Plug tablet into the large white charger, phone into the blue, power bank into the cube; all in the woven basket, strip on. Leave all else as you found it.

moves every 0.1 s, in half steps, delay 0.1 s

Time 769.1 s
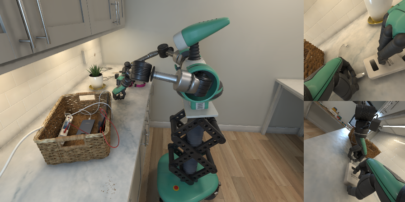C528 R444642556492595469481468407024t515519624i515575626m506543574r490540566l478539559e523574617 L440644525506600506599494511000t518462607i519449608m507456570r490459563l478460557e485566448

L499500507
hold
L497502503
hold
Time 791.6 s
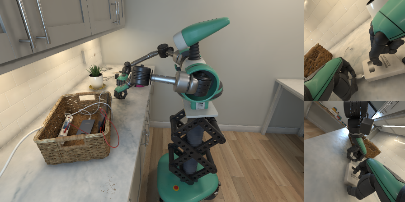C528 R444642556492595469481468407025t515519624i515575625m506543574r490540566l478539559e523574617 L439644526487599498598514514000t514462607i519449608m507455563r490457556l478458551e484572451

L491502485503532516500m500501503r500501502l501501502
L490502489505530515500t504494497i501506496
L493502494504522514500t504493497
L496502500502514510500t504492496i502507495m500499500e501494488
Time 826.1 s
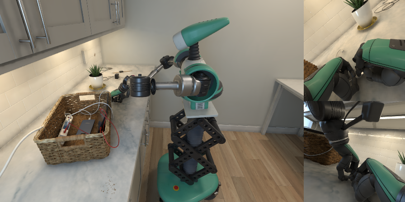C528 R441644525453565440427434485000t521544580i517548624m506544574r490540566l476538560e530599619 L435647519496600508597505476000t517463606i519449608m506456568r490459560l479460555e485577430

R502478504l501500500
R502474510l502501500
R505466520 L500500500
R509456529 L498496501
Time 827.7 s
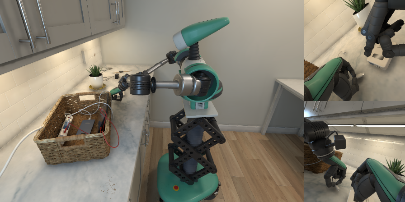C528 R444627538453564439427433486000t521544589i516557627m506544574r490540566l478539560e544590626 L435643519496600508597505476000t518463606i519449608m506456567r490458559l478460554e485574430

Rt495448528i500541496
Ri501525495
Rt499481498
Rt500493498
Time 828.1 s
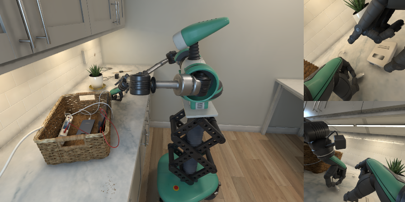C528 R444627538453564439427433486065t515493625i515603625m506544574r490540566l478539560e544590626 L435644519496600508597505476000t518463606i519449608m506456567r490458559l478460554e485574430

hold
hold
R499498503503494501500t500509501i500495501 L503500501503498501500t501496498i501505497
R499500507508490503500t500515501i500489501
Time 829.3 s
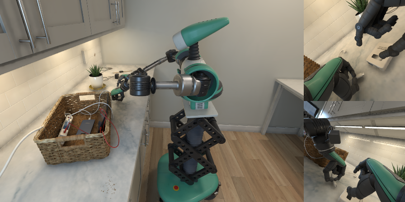C528 R443628542462570440434434464028t515518625i515577625m506544574r490540566l479539560e542586626 L437644520493599510598509481000t518463606i519449608m507455563r490457556l478458551e485575430

R496504515518472505500t500505499i500493499l500500499 L508498503503494503500
R494502516520470506500t500501500i500499500l501500500 L508500503504494505500
R492502517522470505500t500503500i500498500 L509500505504492505500
R493502519522470505500t501510499i501492499m500500498r500500498l500500499e472476487 L511500504503492503500
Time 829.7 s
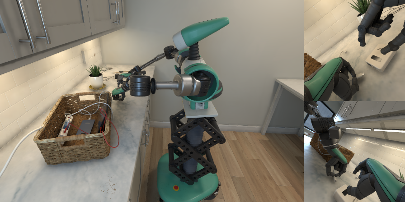C528 R442629546471577443447437443025t515519624i515574625m506544574r490540566l479539559e535576624 L438644521490599513598512486000t517463606i519449608m507455563r490457556l478458551e485576430

R495500518520472506500t500502500i500498500m500499500r499500500l500501500e475490489 L509498505503494503500
R495502518520472506500t500498500i500502500m500500501r500500501l500500501e474492488 L509500505504494505500e498500505
R495504518520470506500i499505501r500500501l500500501 L511502504503492503500
R492496517520470506500 L507494506504492505500
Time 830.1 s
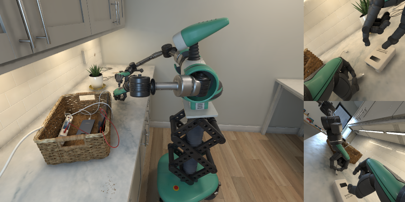C528 R442630550478583449462445426020t515523624i516572625m506543574r490540566l479539559e532575622 L440644521487598515599514491000t517463606i519449608m507455563r490457556l478458551e485577431

R496502515520472506500 L511502504503492503500
R496502515520472506500 L511500504503494503500
R494502516520470506500e471496480 L508500503503494505500
R494502516520470506500 L509500505504492505500
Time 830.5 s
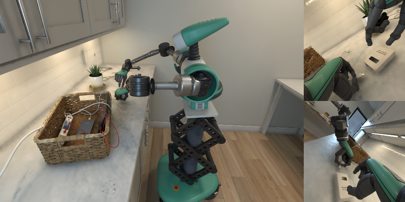C528 R440630554485590459484457411024t515520624i515575625m506544574r490540566l478539560e523572617 L442643523483597517598517497000t517463606i519449608m507455563r490457556l478458551e485577432

R494502516520472506500 L509500505503492503500
R496502515520472506500 L509500505503494503500
R497502512516476506500 L506498504502494504500
hold
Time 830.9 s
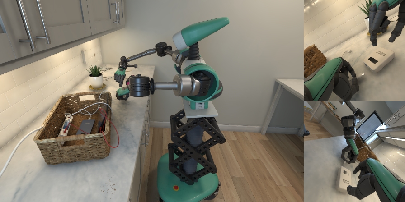C528 R440631558488594468503468405024t515520624i515575625m506544574r490540566l478539560e519570614 L443644524480596519598520502000t517463606i519449608m507455563r490457556l478458551e484578434

hold
R501500502502500499500 L502500499
hold
hold
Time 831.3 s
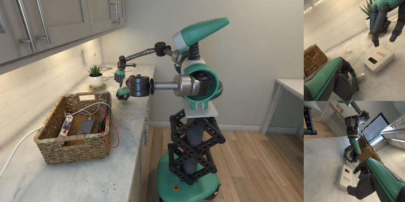C528 R439631559489595471509472404024t515520624i515575625m506544574r490540566l478539560e517570612 L443643524479596518598521504000t517463606i519449608m507455563r490457556l478458551e484578434

hold
R502520499498500501500
R502540499496498500500
R502542499
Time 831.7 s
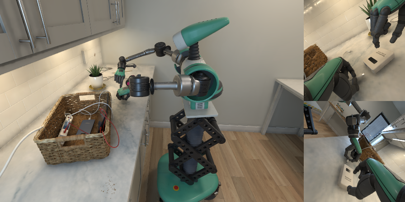C528 R440636559489595470510471405024t515520624i515575625m506544574r490540566l478539560e516572612 L443644524479596518598521504000t517463606i519449608m507455563r490457556l478458551e484579434

R501530497
R501516493
R502508490
R503510492
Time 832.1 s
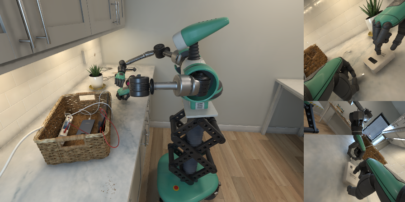C528 R440640558490595469510470405024t515520624i515575625m506544574r490540566l478539560e516574612 L443644524479596518598520504000t517463606i519449608m507455563r490457556l478458551e484579434

R503516497
R502518499
R500522500
R500522500
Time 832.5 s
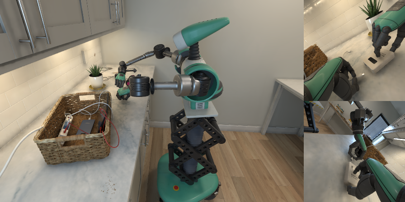C528 R440641557489594468510469405025t515520624i514575625m506544574r490540566l478539560e515575612 L444643524479596518598521504000t517463606i519449608m507455563r490457556l478458551e484578434

hold
hold
R499520498i501498500
hold
Ri502497501 L495502503
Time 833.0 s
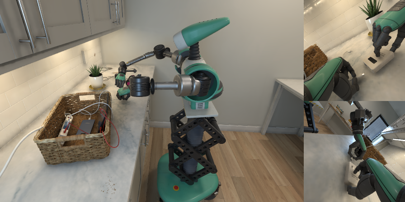C528 R440642557489594467510468406025t515520624i514576625m506544574r490540566l478539560e515575612 L444643524479596518598521504000t517463606i519449608m507455563r490457556l478458551e484579434

L494502505
L494502505502502499500
Ri501497501 L495502504
hold
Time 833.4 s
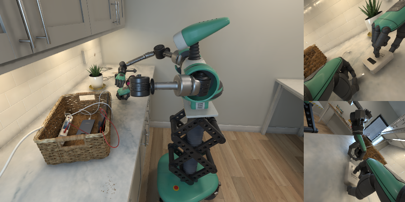C528 R440641557489594467510468406025t515519624i515575626m506544574r490540566l478539560e515575612 L443644525479596519598520503000t517463606i519449608m507455563r490457556l478458551e484579435

hold
Ri501497500
hold
hold
Ri501496500
L496502500
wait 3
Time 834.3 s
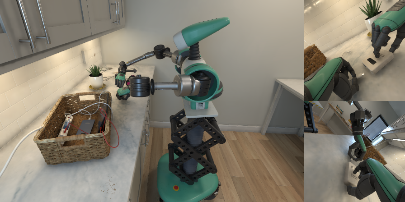C528 R440641557489594467510468406025t515519624i515575626m506544574r490540566l478539560e515575612 L443644525479596519598520503000t517463606i519449608m507455563r490457556l478458551e484579435

L498502501497496503500
Ri501496499 L500502500497492508500
L502502499497490508500
L502502499498492505500
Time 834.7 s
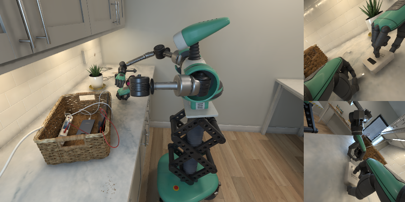C528 R440642557489594467510468406025t515519624i515575625m506544574r490540566l478539560e515575612 L443644525475595517597524507000t517463606i519449608m507455563r490457556l478458551e484580437

hold
hold
Ri501495501
hold
hold
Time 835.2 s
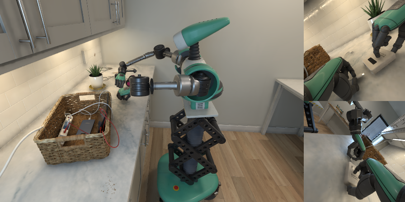C528 R440641557489594467510468406025t515519624i515575625m506544574r490540566l478539560e515575612 L443644525473595516596526509000t517463606i519449608m507455563r490457556l478458551e484580438

L494500507
L492500512
L494500516
L495502513
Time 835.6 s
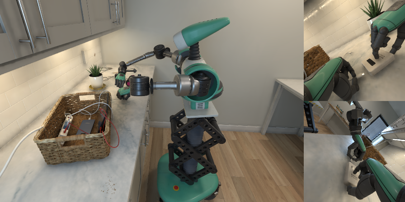C528 R440641557489594467510468406025t515519624i515574625m506544574r490540566l478539560e515575612 L443644526473595516596526509000t517463606i519449608m507455563r490457556l478458551e484580439

L494502511
L494502507
L495500504
hold
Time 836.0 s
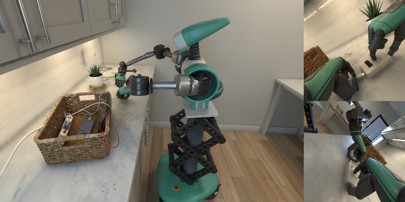C528 R440641557489594467510468406025t515519624i515575626m506544574r490540566l478539560e515575612 L442644528473595516596526509000t517463606i519449608m507455563r490457556l478458551e483581441

hold
hold
L498502501
L499502503
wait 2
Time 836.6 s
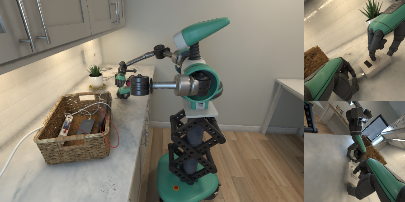C528 R440641557489594467510468406025t515519624i515574626m506544574r490540566l478539560e515575612 L443644529473595516596526509000t517463606i519449608m507455563r490457556l478458551e483581442

hold
L496502502
hold
L497500503
hold
L497502503
L497502503t501495497
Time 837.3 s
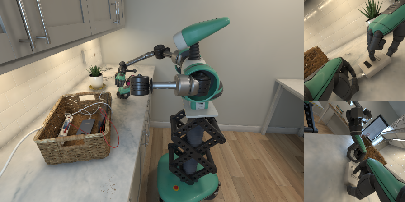C528 R440641557489594467510468406025t515519624i515574626m506544574r490540566l478539560e515575612 L442644529473595516596526509000t517463606i519449608m507455563r490457556l478458551e483581442

Ri502495499
L497500503t501494497i502507496
Lt501492496i502508495
Lt501491495i501509494
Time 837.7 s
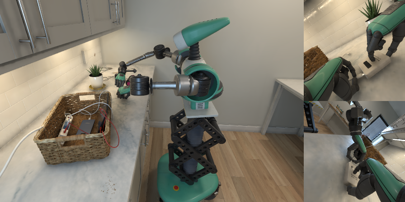C528 R440641557489594467510468406024t515519624i515574625m506544574r490540566l478539560e515575612 L442644529473595516596526509000t518463607i522449609m507455563r490457556l478458551e483581443

L500502504500500500500t501490494i499510493
Ri501496501 Lt502493497i501507496l501500499
Lt502491496i502508495
L498502501499500503500t502490495i502509494e500494504
Ri501496500 L498502501500500504500t502489494i502510493e500494504
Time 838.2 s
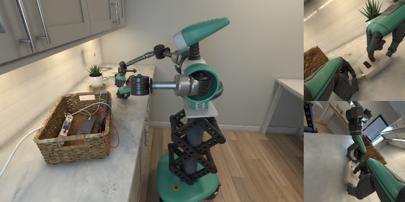C528 R440641557489594467510468406024t515519624i515574625m506544574r490540566l478539560e515575612 L442644530473595516596526509000t516463607i519449608m507455563r490457556l478458551e483581443

L496502500501500506500t503488493i503511492
L496500500501500506500
L496500500500500504500
Ri501496500
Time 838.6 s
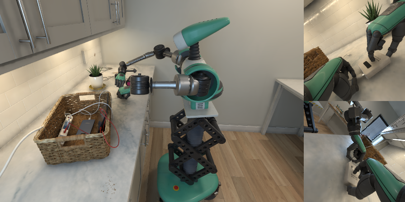C528 R440641557489594467510468406025t515519624i515574625m506544574r490540566l478539560e515575612 L442644530469594516595530509000t516463607i519449608m507455563r490457556l478458550e483580443

L496502500
hold
hold
L496502500500496500500
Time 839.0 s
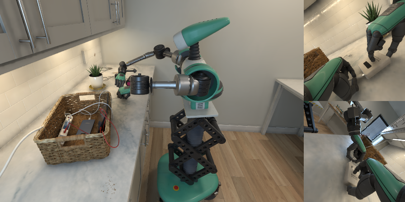C528 R440641557489594467510468406025t515519624i515574625m506544574r490540566l478539560e515575612 L442644530468593516595531509000t516463607i519449608m507455563r490457556l478458550e483580443

hold
Ri501495501 L497502499500494500500
L497500499500492500500
L498500501500492500500
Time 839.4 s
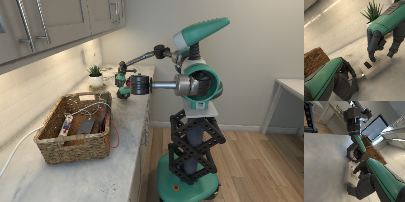C528 R440641557489594467510468406025t515519624i515574626m506544574r490540566l478539560e515575612 L442644529467593515594531512000t516463607i519449608m507455563r490457556l478458550e483581444

L498502501500494500500
Ri501496499
L496502502499498498500
hold
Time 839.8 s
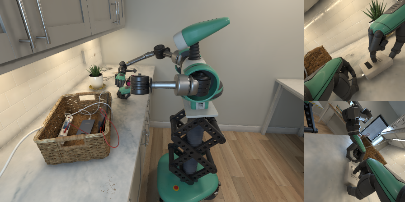C528 R440641557489594467510468406024t515519624i515574626m506544574r490540566l478539560e515575612 L442644529466593514594531515000t516463607i519449608m507455563r490457556l478458550e483581445

hold
L496500502500498500500
L497500503500496500500
L499500503500490500500
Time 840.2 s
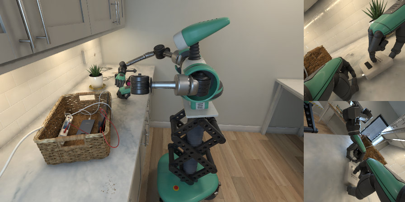C528 R440641557489594467510468406024t515519624i515574625m506544574r490540566l478539560e515575612 L442644529467593513594531517000t516463607i519449608m507455563r490457556l478458550e483582446

L502502504500486500500
L502502504500486500500
L502500504500486500500
L500500504500486500500
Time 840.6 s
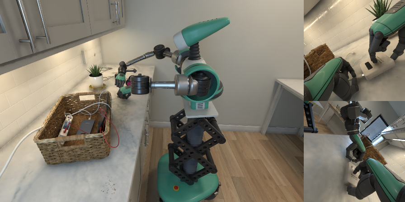C528 R440641557489594467510468406024t515519624i515574625m506544574r490540566l478539560e515575612 L443644529466593510592531525000t516463607i519449608m507455563r490457556l478458550e484583450

L500502504500488500500e501500522
L500502504500492500500
L498500505
hold
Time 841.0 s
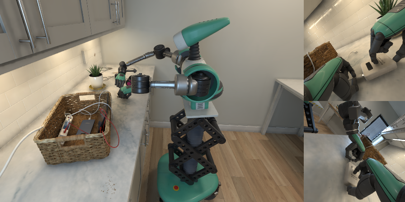C528 R440641557489594467510468406024t515519624i515574625m506544574r490540566l478539560e515575612 L444644530465593508590531531000t516463607i519449608m507455563r490457556l478458550e484583453

hold
R500522500 L496502506
Ri501497501 L497502508
R499522498
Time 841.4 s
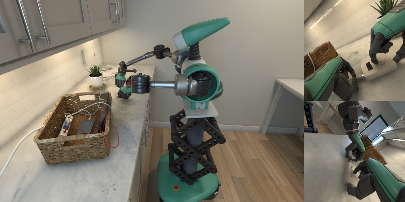C528 R440641557489594467510468406024t515519624i515574625m506544574r490540566l478539560e515575612 L443644530465593508590531532000t516463607i519449608m507455563r490457556l478458550e484583453

L498500510
R501522497
L496502511
Ri501499500
